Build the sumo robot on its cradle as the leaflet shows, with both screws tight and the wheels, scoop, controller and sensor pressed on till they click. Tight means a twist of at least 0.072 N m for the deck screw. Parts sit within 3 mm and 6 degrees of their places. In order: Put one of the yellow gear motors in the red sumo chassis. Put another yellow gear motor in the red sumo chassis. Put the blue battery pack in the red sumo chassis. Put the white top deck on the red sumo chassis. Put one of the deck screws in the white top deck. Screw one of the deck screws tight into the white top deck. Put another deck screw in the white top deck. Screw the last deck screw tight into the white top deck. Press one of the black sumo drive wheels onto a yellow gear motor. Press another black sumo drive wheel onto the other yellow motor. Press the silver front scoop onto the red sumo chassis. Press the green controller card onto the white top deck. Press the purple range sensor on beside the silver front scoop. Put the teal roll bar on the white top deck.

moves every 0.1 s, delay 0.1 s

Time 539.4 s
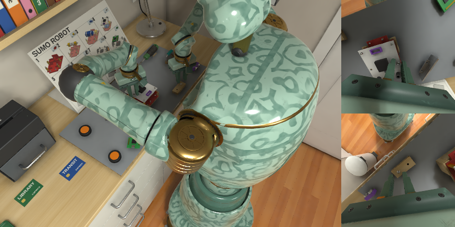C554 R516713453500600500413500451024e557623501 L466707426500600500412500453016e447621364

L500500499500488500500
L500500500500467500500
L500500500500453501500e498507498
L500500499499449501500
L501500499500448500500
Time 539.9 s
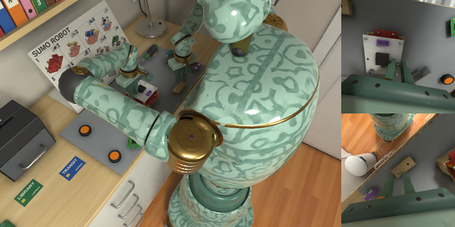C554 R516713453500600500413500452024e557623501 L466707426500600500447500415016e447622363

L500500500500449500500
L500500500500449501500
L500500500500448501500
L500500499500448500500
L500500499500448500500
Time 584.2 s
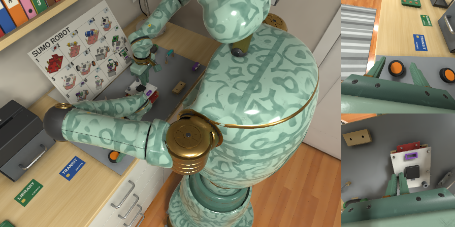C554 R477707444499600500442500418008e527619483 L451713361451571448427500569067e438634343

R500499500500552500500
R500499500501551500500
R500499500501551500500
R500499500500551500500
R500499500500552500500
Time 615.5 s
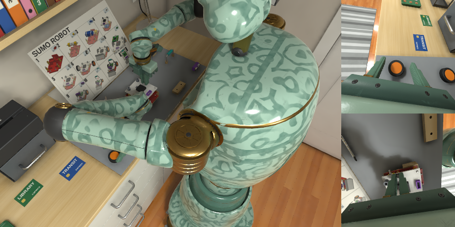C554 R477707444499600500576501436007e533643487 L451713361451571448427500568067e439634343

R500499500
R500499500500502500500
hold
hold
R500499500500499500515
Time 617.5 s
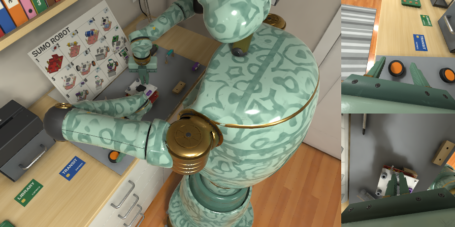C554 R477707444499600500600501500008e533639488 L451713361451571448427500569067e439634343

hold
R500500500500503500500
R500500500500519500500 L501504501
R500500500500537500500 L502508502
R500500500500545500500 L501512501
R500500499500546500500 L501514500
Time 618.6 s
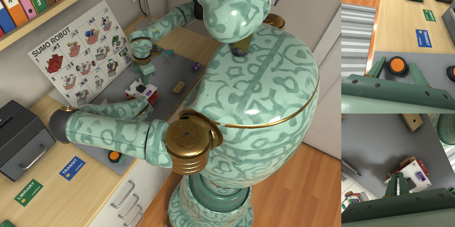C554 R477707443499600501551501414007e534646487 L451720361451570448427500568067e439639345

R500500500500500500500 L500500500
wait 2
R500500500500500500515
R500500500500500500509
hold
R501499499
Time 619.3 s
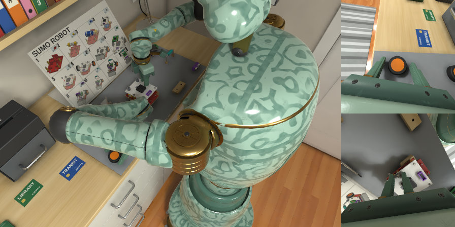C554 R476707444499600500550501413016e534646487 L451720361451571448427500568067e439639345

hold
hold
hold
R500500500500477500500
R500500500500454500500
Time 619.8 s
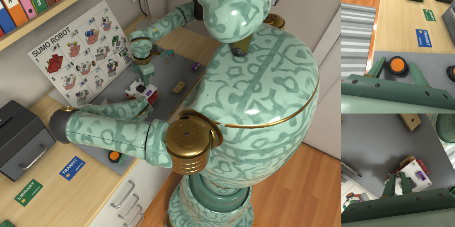C554 R477707443499600500554501416016e534646487 L451720361451571448427500568067e439639345

R500499500500446500500
R500499500500446500500
R501500500500445501500
R501500500500445501500
R501499500500445500500
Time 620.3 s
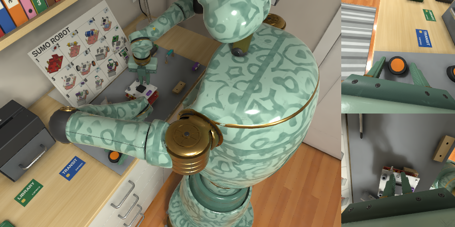C554 R477707444499600501600501502016e532639487 L451720361451571448427500568067e439639345

R500499499500445500500
R500500500500446500500
R501500500500450500500
R501500500500469500500
R500500499500489500500
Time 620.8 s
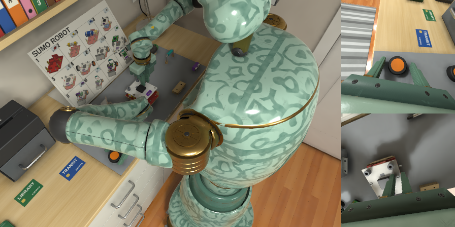C554 R477707444499600501555500583016e531632487 L451720361451571448427500568067e439639345

hold
hold
R501500500500500500484
hold
hold
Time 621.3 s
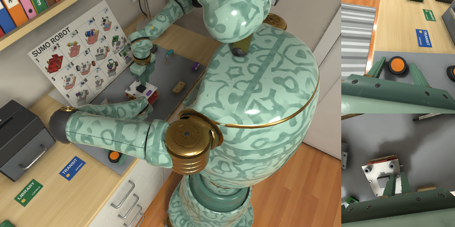C554 R477707444499600501551500586008e531632487 L451720361451571448427500569067e439639345

hold
R500500500500504500500
R500500500500523500500
R500500500500543500500
R500500499500552500500
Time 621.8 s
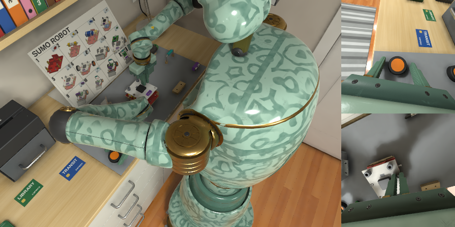C554 R476707444499600501570500571008e531633487 L451720361451571448427500568067e439639345

R500500499500553500500
R500500499500554500500
R500500499500554500500
R500500500500554500500
R500500500500554500500
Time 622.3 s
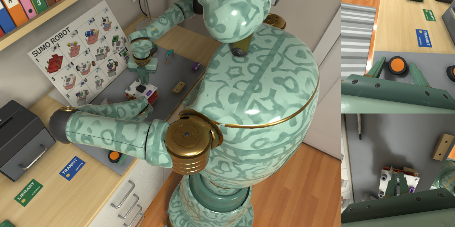C554 R477707443500600501598501478008e532640487 L451720361451571448427500568067e439639345

R500500500500554500500
R500499500500551500500e502510500
R500500500500531500500
R500500499500511500500
hold
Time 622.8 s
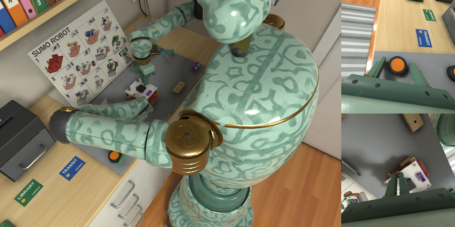C554 R477707444500600500553500415007e534645487 L451720361451571448427500569067e439639345

hold
R500500500500500500515
R500500500500500500509
hold
hold
hold
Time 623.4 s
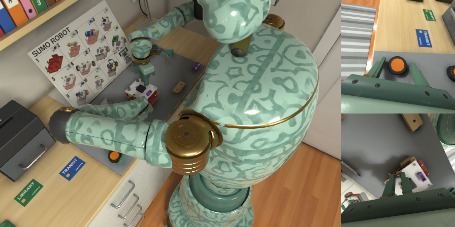C554 R477707444500600500553500415016e534646487 L451720361451571448427500568067e439639345

hold
R500500499500477501500
R500500499500454501500
R500500500500446500500
R500500500500450500500
R500500499500469500500
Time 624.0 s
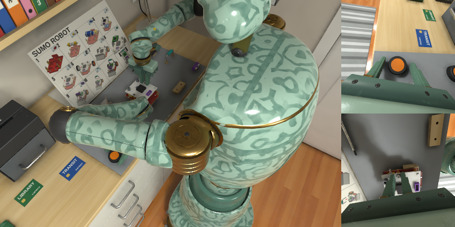C554 R476707444499600500593501463016e533642488 L451720361451571448427500568067e439639345

R501500499500489500500
hold
hold
R500500500500500500484
hold
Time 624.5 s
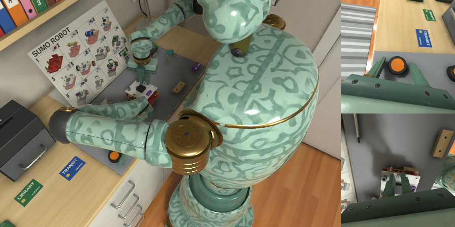C554 R477707444499600501598501481014e533640488 L451720361451571448427500568067e439639345

hold
R500499500
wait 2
R500499500500504500500
R500499500500523500500
R500499500500543500500
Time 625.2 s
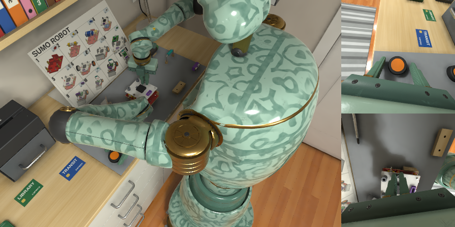C554 R477707444500600500597500475008e533640488 L451720361451571448427500568067e439639345

R500499500500553500500
R500499499500550500500
R500500499500531500500
R500500500500511500500
hold
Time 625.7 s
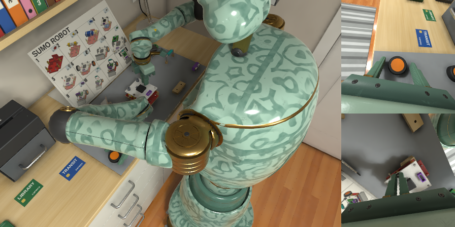C554 R477707444499600500553500415007e534646487 L451720361451571448427500568067e439639345

hold
R500500500500500500514
R500500500500500500509
hold
hold
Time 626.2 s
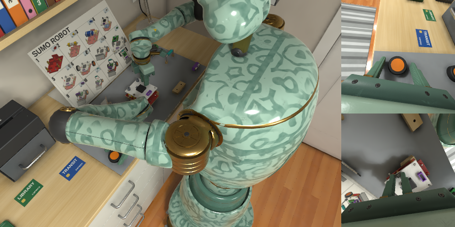C554 R476707444500600500553500415016e534646487 L451720361451571448427500568067e439639345

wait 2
L501500500500499500460
L501500500500499500460
L500499500500500500460
L500499499500501500490
R500497499 L500497499500500500490
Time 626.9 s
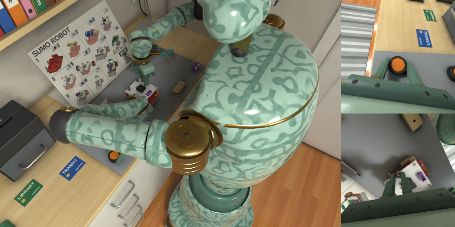C554 R477707444500600500553500415016e534646487 L451720361452570448427500568047e439640345

R500493499 L500493500500500500490
R501492501501495500500 L501491503503499497500
R503494504502488498500 L502493508509498492500
R503495506502483497500 L503496512513498488500
R503495506502481497500 L503496515514498487500
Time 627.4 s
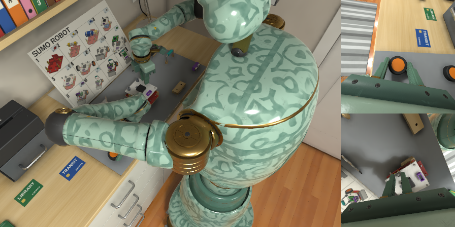C554 R477705444501600502560501420016e533643488 L451717363456576452426500567047e438637340

R504496508502481497500 L503495518514497488500
R504497509503482498500 L503493521514497488500
R504497510503482498500 L503492523515498488500
R504497511503481498500 L503492524515498488500
R504497512504482498500 L503492526515497488500
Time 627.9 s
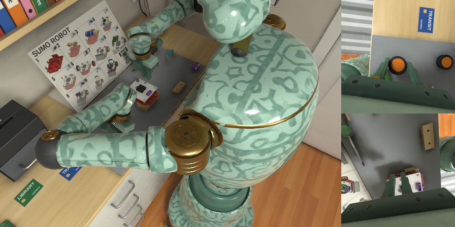C554 R479703449504600507584500446016e533638488 L453713373478594474423500564047e437639325

R505498512504482498500 L503491528515497488500
R505498513503481499500 L503491529515498488500
R505499513503482499500 L503491529515498488500
R505499513504482499500 L503491529516497488500
R504499513504482500500 L503491529516497489500
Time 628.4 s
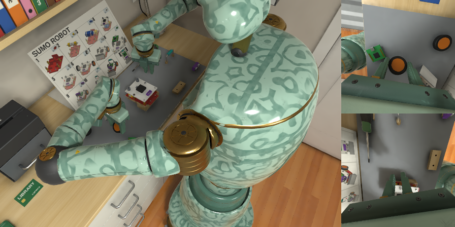C554 R481702456503599515598500478016e535632490 L454709389501600500420500561047e438644319

R504500513504482500500 L502491530516497489500
R504500513504482500500 L503492530515497489500
R504500513504481500500 L503493529516498489500e504513497
R504500513504481501500 L503494528516498489500
R504501512504482501500 L502495527516497489500
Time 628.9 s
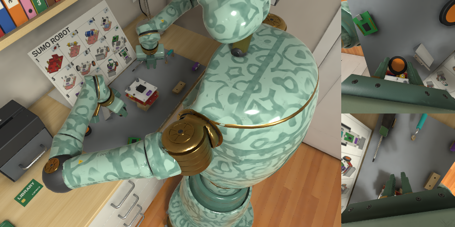C554 R483702463497597523599500514016e540628493 L455704405521593529418500557047e439651316

R503502512504482501500 L503496526516497489500
R503502511503482501500 L503497524516497490500
R503502511503482502500e513494506 L503498522516497490500
R503502510503482502500 L502499516513498492500
R502502508503482502500 L501500508
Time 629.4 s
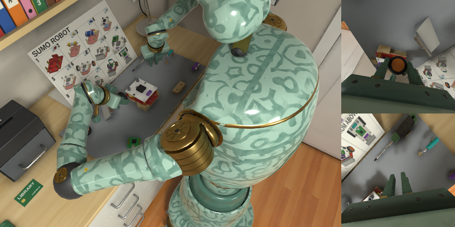C554 R485703470486595527588500547016e546626497 L456702418535575555415501553047e443661315

R501502506502486502500 L501501502502500499500
hold
hold
hold
R491496489502493501540 L505499489493500504500
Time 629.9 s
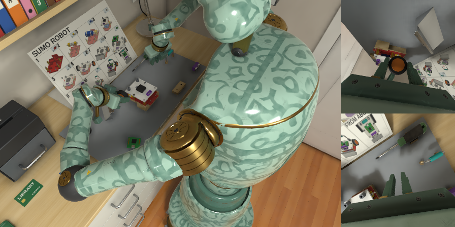C554 R485704472478594526577500563016e550625498 L456702420537571560415500553047e444664315

R481492479503486503540 L508498479487500508500
R477489474503483504540 L509494473485500510500
R476489473503483504511 L509491471484500510500
R475489472502482504500 L510487471483501510500
R474489472502482504500 L510485470483501510500
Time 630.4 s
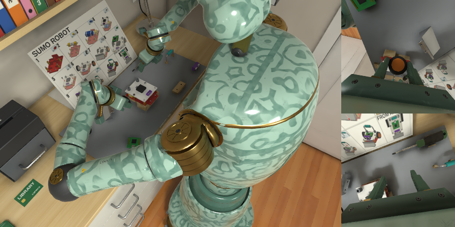C554 R476700462468592524560500580066e542624494 L460700410526586544415500552047e441655313

R474490471502483504500e480495487 L510483469483500510500
R474490470502483504500e481495487 L511482469483500510500
R474491470501483505500e483498487 L511482470483501510500
R474492469500483505500 L510482470482501510500
R474494469500483505500 L510482470482500510500
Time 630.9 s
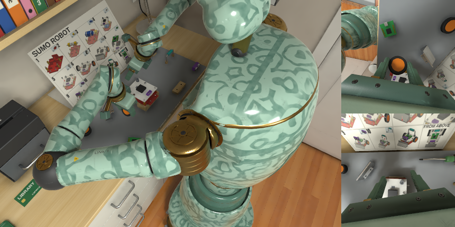C554 R461695446455588515531499595066e532622487 L465691393509598516415499552047e437641316

R474495468500483505500 L510484470483500510500
R474496468500482505500 L509487472483500510500
R474498469500482505500 L509490473483500510500
R474500469499483505500 L509494475483501510500
R475502469499483505500 L507497478485501509500
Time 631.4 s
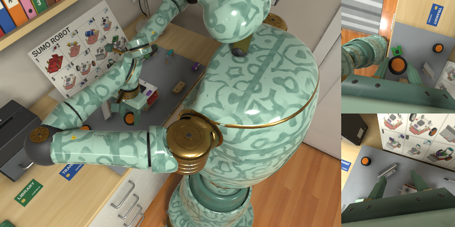C554 R446693428446584499498500600066e523625479 L470684378490598485415499552047e436627326

R476504469499483505500e486510484 L504498487491500505500
R476506469498483505500e487512484 L502499495
R476509469498482505500e488516483 L500500499499500500500
R477511470498482505500e488519481 L500500500
R478515471497483505500e489521480
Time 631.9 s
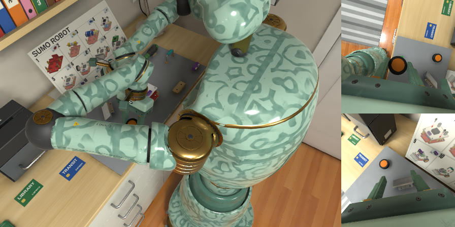C554 R433696411443579479466500594066e515631470 L472683372482594471415500552047e437623332

R479518472497483505500
R480521473497483505500
R481524475497483504500
R483527477497484504500
R486526479497485504500
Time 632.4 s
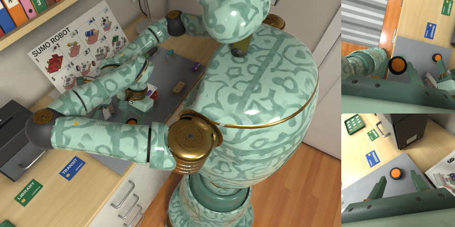C554 R421706396447574458437500578066e509645456 L472683372482594471415500553047e437623332

R492517488498491502500
hold
hold
hold
hold
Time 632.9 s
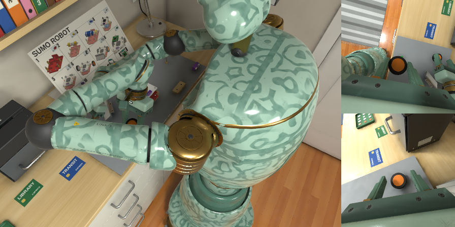C554 R417713391452571449427500568066e508655445 L472683372482594471415500553047e437624332

hold
R501500500 L501499500
R501501500
hold
hold
hold
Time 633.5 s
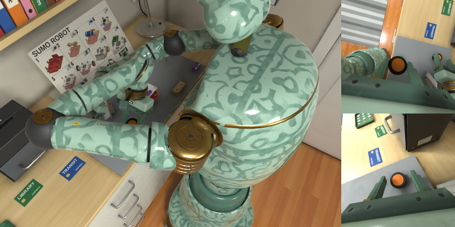C554 R417714391452571449427500568066e508655445 L472683372482594471415500553047e437623332

R501502498
R502507496
R502512497
R501513499
R500510500
R500506500
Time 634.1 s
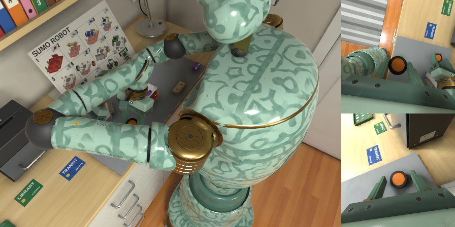C554 R418718390452571449427500568066e509658443 L472683372482594471415500553047e437623332

hold
hold
R501500500499500500460
R501500500499500500460
R501500499500500500460
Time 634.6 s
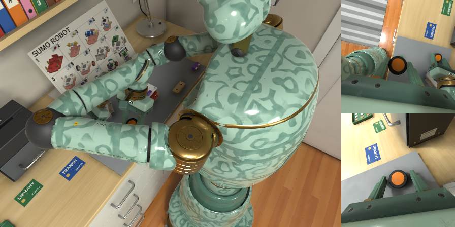C554 R418720390452571448427500568049e509659442 L472683372482594471415500553047e437623332

R500500499500500500490
R500499499500500500490
R501495499500500500490
R502491501500501499500
R507488508496505495500
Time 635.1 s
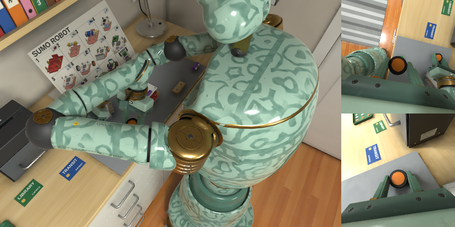C554 R418719389452571448427500568046e509659442 L472683372482594471415500553047e437624332

R513487513493509491500
R518485519492511490500
R522482523491511489500 L500500502
R525478526491511488500 L498502511506500496500
R528475529491512488500 L494504521513500492500
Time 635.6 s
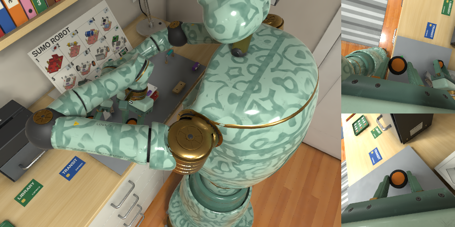C554 R425712398453571448441518578046e512653458 L472683372482594471415500553047e437624332

R530475531491512489500 L491506525516500491500
R532474533491511489500 L491508527516499491500
R533475535491511488500 L492510529516500490500
R533476536491511488500 L491512530517500490500e502522483
R534479536492511489500 L490514530517500490500
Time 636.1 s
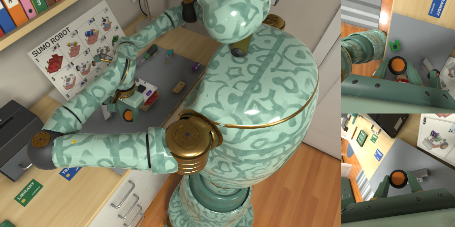C554 R441699415456572446466542584046e525642481 L468687386499600497415501553047e436634323

R535482536492511489500 L491514530517499490500
R535486537491511488500 L491514530517499490500
R535490537491511488500 L491514530517500490500
R534496536491511489500 L491514529517500490500
R533503535491512489500 L491513528517499490500
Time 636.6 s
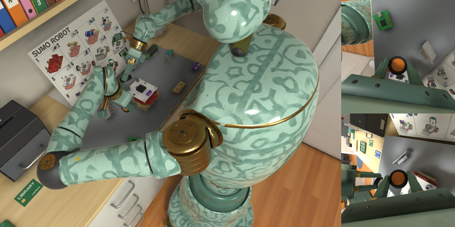C554 R460690435459572444495560580046e546637496 L462695402518595527415501553047e438647317

R531512533491512488500 L491511527517499491500
R529519531491511488500 L492510526517500491500
R525525527492511490500 L493508524517500490500
R519527520492512489500 L494506521515499491500
R511518511487521481500e507502501 L497502513510499494500
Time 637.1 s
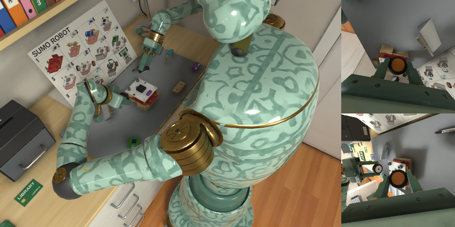C554 R475698453460570441524570567046e565641502 L457701417534578553415501553047e443661315

R504506504482532472500 L499500504
R501500500480537468500
R500499499480538467500
R500499500480537467500
R501500499479538467500
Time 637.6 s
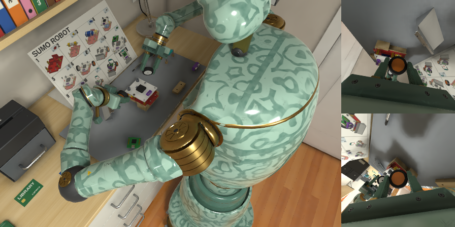C554 R478702456461570441582556512046e567640502 L456702420537571560415500552047e445664315

R500499499479538467500
R500499500480535470500
R501499500488522481500
hold
hold
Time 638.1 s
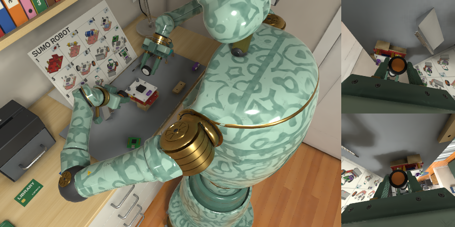C554 R478702456461570441584501446046e566638503 L456702420537571560415500552047e445664315

R500500500500500500500
R500502500 L500502500
R500512499499500501500 L500512501501500500500
R498522497497500502500 L501522503502500499500
R496525495497499502500 L504524506504501498500
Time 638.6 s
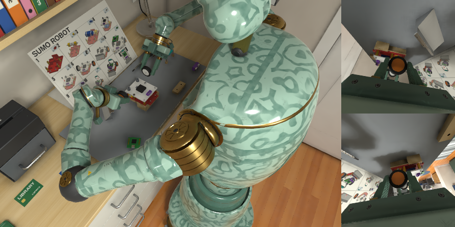C554 R478705455461570440584500445046e565639502 L456704420537571560415500553047e445665315

R494520492497499502500 L506519509504501498500
R495511491 L506511509
R496503492 L505503507
R497500494 L504499506
R497499494 L504499506
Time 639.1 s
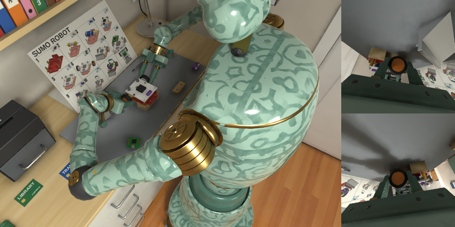C554 R475713452460566437584500446046e562647500 L458713425540567563416500553047e448671318

R496499492 L505500507
R495499491 L504500506
R495499491 L504500506
hold
hold
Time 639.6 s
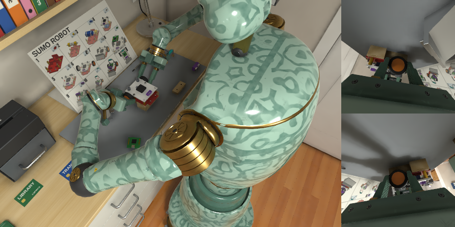C554 R474713450460567437584500446046e560646500 L460712427539567562415500553047e448671321

R499501499501499500500 L501500501500500500500
R501500501502499499500 L499500498499500501500
R501500502
L499500498499500500500
hold
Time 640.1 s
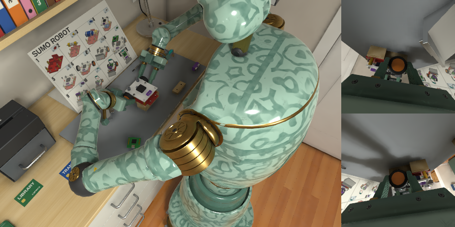C554 R474713450461568438585500447046e559645500 L460712426539568562416500553047e448671321

hold
R501500501500501500524 L500500499500500500514
L500500499500500500511
hold
R500499500
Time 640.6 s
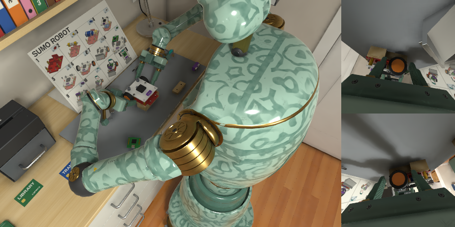C554 R475713450461568438584500446070e560645500 L459713426539569561416500554059e448671320

R501499501 L499498499
R506496508 L495495492
R510493515501498500500 L491493484499501501500
R511494513504493498500 L492494485497507502500
R510498508507487496500 L495497490495513504500
